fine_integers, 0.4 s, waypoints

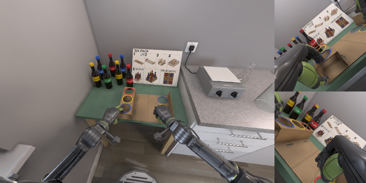R 464 -63 81, 47 24 -85, 76 38 53, 0, tips 21 44 80, 18 45 123, 6 43 75, -10 40 66, -22 39 60. L 431 152 72, 52 -15 -84, -81 22 -54, 44, tips 15 -17 124, 23 -76 125, 7 -76 125, -10 -40 66, -21 -39 60. Base. Head 6 45. Camera 102 9 626, 70 7 -71, 11 -99 0
46430,-6306,8106,14520,23604,6824,0,2087,4353,8046,1791,4459,12335,583,4339,7477,-1012,4012,6636,-2241,3863,5973,43139,15237,7167,-16481,21687,-6460,4364,1518,-1730,12406,2322,-7588,12526,657,-7599,12504,-1000,-4030,6594,-2141,-3900,5990,0,0,0,1060,7839

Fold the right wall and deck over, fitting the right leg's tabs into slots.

46444,-14666,10891,17715,20857,5942,0,2158,4449,8017,1755,4665,12354,568,4311,7543,-1013,4012,6626,-2242,3838,5930,42851,15185,5642,-16486,21680,-6452,4275,1462,-1775,12482,2371,-7625,12597,654,-7609,12500,-1001,-4028,6598,-2108,-3905,6001,68,-29,0,1064,7840
